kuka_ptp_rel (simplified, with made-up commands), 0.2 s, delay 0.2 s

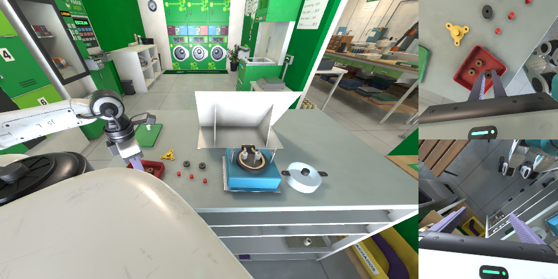R joints -27 125 50 99 -56 101 -145, 397 -333 1138, 0 0 -100, 0 100 0, 128. L joints 91 132 -87 141 -88 92 5, 156 455 919, 0 -1 -100, -7 -100 1, 20. Torso joints 341. Base. Head 48 39. Camera 127 64 1322, 52 58 -63, 74 -67 0

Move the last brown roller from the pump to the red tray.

R: PTP_REL {A1 -0.20, A2 -0.14, A3 0.26, A4 0.06, A5 -0.14, A6 0.08, A7 0.09}
L: PTP_REL {A1 0.58, A2 0.09, A3 -2.39, A4 0.08, A5 -1.95, A6 -0.98, A7 0.31}
L: GRIP(10.4)
